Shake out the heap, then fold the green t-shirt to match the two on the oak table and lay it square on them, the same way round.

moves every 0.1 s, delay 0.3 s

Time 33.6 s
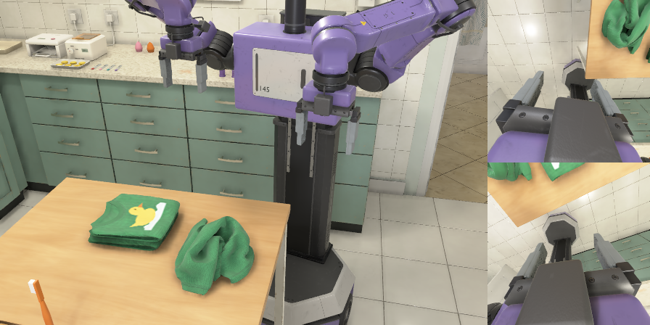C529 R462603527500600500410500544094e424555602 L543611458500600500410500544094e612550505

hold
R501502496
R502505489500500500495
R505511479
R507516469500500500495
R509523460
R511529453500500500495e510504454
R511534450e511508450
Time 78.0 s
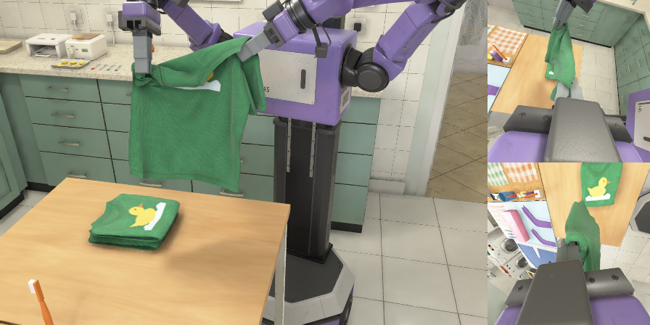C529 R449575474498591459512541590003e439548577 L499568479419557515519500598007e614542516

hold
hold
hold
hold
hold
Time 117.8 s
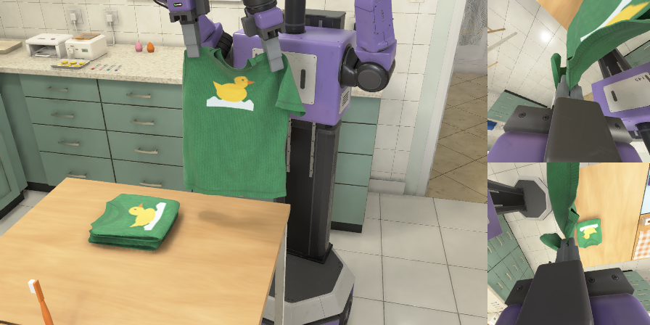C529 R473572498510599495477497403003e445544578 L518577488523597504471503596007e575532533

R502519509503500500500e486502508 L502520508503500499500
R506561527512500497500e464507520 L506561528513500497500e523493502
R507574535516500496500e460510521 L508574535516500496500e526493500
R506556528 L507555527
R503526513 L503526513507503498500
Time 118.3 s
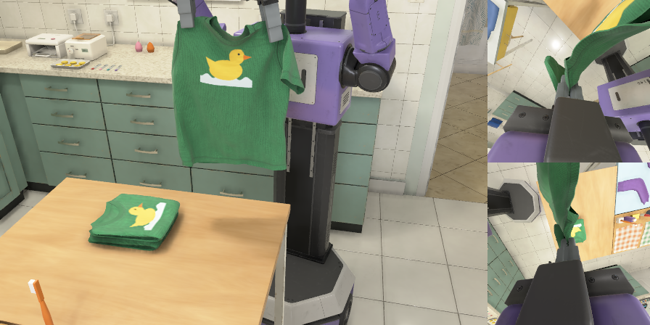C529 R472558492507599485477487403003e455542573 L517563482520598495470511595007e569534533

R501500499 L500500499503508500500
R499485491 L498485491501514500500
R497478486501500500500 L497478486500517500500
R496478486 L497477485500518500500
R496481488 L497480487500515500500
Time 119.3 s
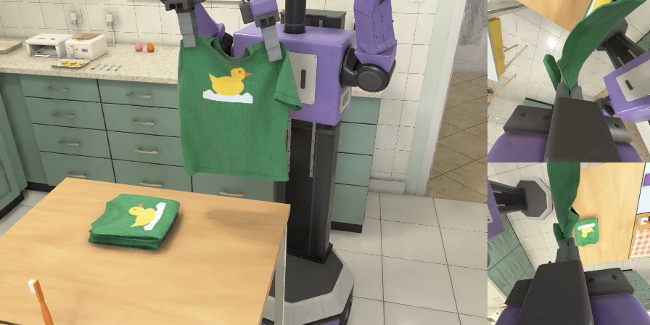C529 R473566494510599498477500403003e452544572 L518571484524597502494500600007e573534529

hold
hold
hold
hold
hold
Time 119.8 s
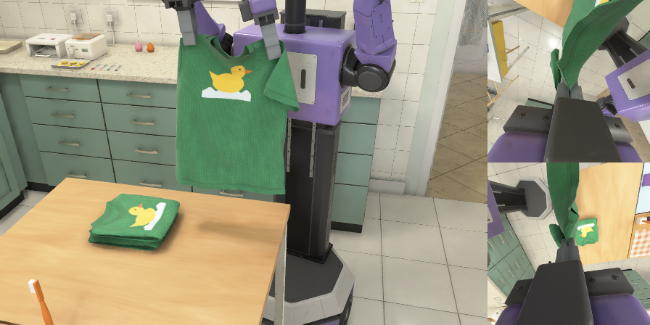C529 R472565494510599498477500403003e453544571 L517570483524597501496500600007e572535528

hold
hold
hold
hold
hold
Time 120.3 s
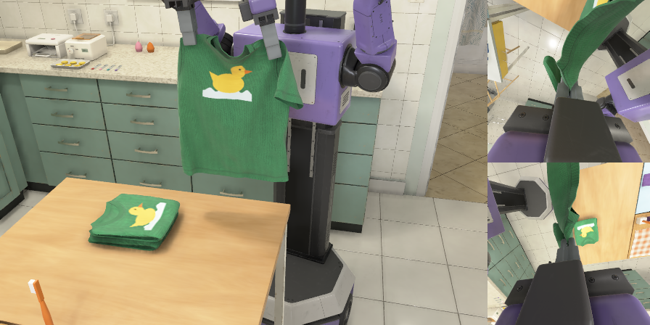C529 R473565494510599498477500403003e453544571 L517570483524597501497500600007e572535528

hold
hold
hold
hold
hold
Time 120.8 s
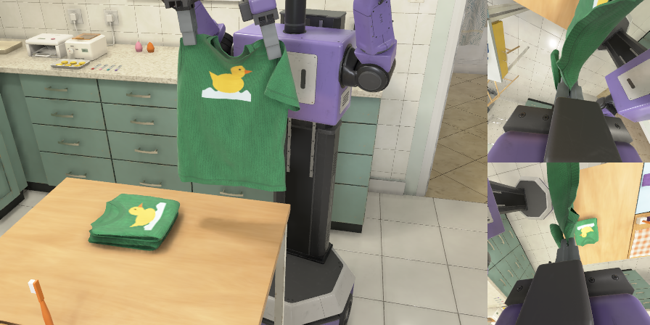C529 R472565494510599498477500403003e453544571 L517570483524597501496500600007e572535528

hold
hold
hold
hold
hold
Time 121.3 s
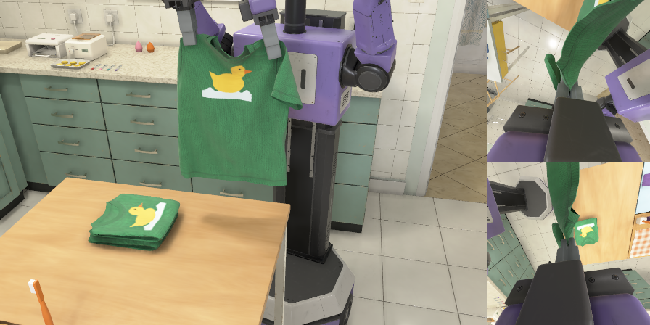C529 R472565494510599498477500403003e453544571 L517570483524597501496500600007e572535528

hold
hold
hold
hold
hold
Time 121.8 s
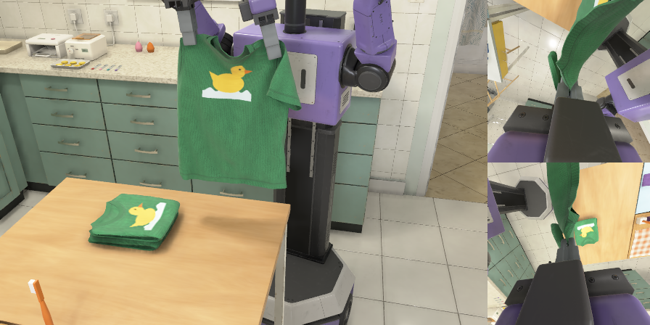C529 R472565494510599498477500403003e453544571 L517570483524597501496500600007e572535528

hold
hold
hold
hold
hold
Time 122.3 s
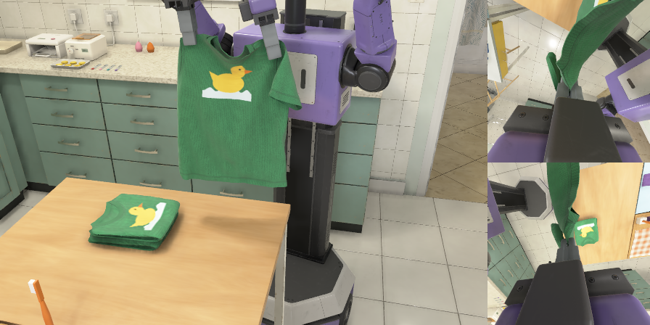C529 R472565494510599498477500403003e453544571 L517570483524597501496500600007e572535528

hold
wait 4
B500500498
B500500492
B500500482
B500500471
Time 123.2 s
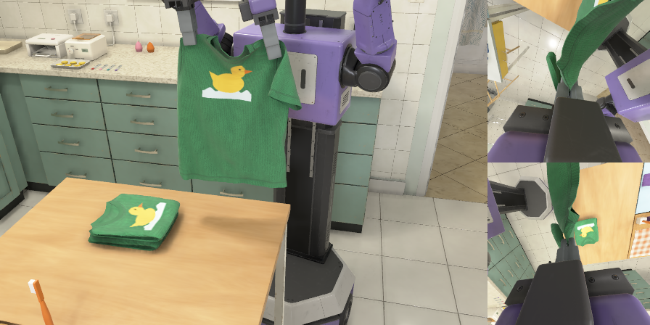C529 R472565494510599498477500403003e453544571 L517570483524597501497500600007e572535528

R498500501 B500500462
B500500454
L499500501 B500500447
R499500501 B500500439
B500500433
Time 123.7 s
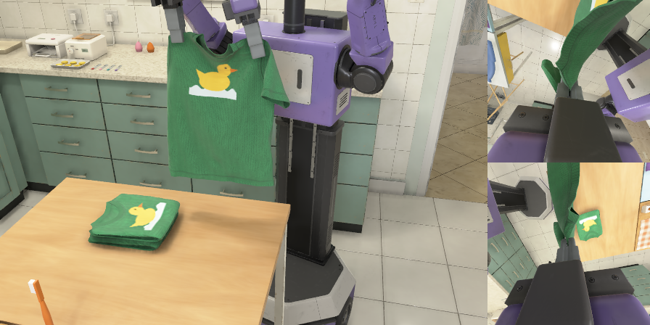C529 R463565501510599497468500405003e451544578 L507570486524597499506500600007e567535526

L499500501 B500500427
B500500423
R500499502 B500500419
B500500417
B500500416
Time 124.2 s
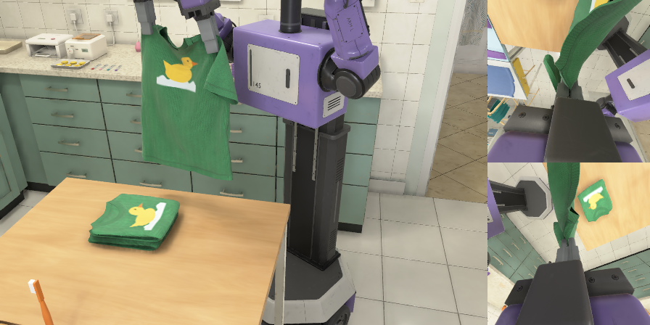C529 R443566522509599495447500415003e449544599 L482570498523597493529500596007e551535523

B500500416
B500500417
B500500419
B500500423
B500500427
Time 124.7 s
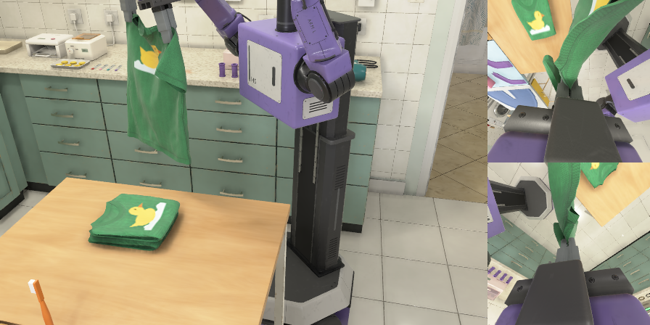C529 R425565556507599492424500435003e455543627 L455570521520597486557500582007e528535524

B500500433
B500500439
R500500499 B500500446
R500500498 B500500454
B500500463
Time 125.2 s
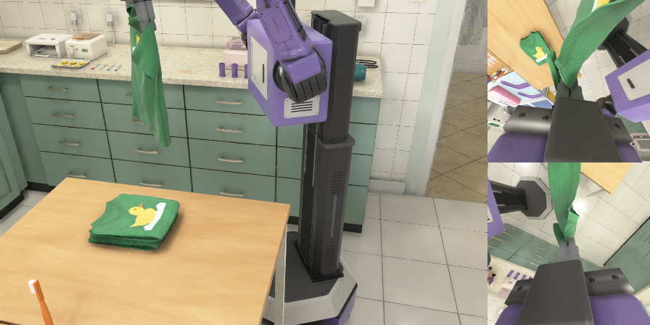C529 R419565589505599490409500458003e467543651 L438570547516597481577500564007e509535531

B500500472
L501500498 B500500481
B500500491
R500500498 B502500501
L500499498 B508500511
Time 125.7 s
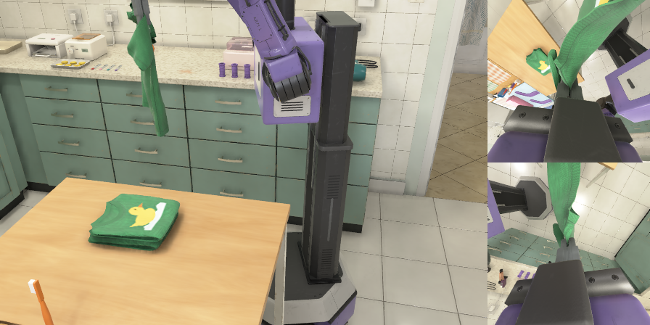C529 R419565606503599490404500471003e476544662 L433570562513597479585500553007e499535537

B515500522
B522501532
R497501498 L497502498 B529501542
B536502550
R499500498 B541502557
